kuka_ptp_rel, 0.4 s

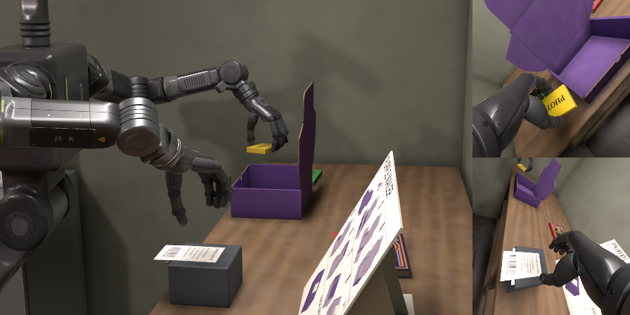R joints 54 97 -57 112 128 -47 -51, 377 -362 1018, 13 16 -98, 60 77 20, 60, tips 15 9 124, 21 84 125, 4 84 126, -12 85 122, -28 87 109. L joints 35 67 -23 93 82 -68 -17, 486 413 963, 0 -1 -100, -88 48 0, 53, tips 15 -8 125, 21 -76 126, 4 -76 125, -13 -76 121, -28 -90 109. Torso joints 317. Base. Camera 513 -1616 1398, -5 97 -22, 100 5 -2

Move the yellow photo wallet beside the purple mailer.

R: GRIP(60.6)
L: PTP_REL {A1 -4.15, A2 -3.57, A3 -0.94, A4 -6.45, A5 -1.35, A6 6.30, A7 -6.14}
L: GRIP(38.5)
L: SET_thumb({thumb_x 0.9, thumb_y -0.4, thumb_z -0.9})
